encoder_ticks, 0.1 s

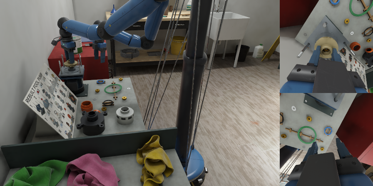R joints -5 8 106 1 -110 -46, 490 -175 193, 8 2 -100, 78 -63 5, 63. L joints -25 48 47 0 -95 -106, 639 -45 228, 0 0 -100, -76 65 0, 40. Torso joints 768. Base. Camera 49 1148 724, 10 -86 -50, -99 -12 1
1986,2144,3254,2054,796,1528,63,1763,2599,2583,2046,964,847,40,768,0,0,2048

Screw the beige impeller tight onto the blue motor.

1986,2143,3256,2054,796,1528,63,1763,2595,2591,2046,959,750,30,768,0,0,2048
